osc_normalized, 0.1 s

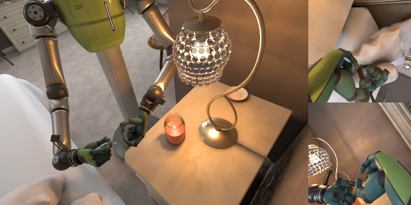R 602 -90 926, -25 97 -3, 85 24 46, 6, tips 17 32 106, 18 62 108, 6 43 74, -9 41 66, -21 39 60. L 592 -54 907, 25 -95 20, -59 1 80, 19, tips 19 -23 107, 18 -69 108, 6 -45 63, -10 -43 56, -22 -42 51. Camera 1012 19 1465, -69 13 -71, 33 93 -15

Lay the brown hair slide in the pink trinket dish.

[0.022, -0.067, 0.062, 0.000, 0.000, 0.000, 0.88, 0.000, 0.000, 0.000, 0.000, 0.000, 0.000, 0.000, 0.000, 0.000, 0.000, 0.000, 0.000, 0.000, 0.000, 0.000, 0.000, 0.000, 0.000, 0.000, 0.000, 0.000, 0.93, -0.008, 0.000, 0.000, 0.000, 0.000, 0.000, 0.000, 0.000, 0.000, 0.000, 0.000, 0.000, 0.000, 0.000, 0.000]
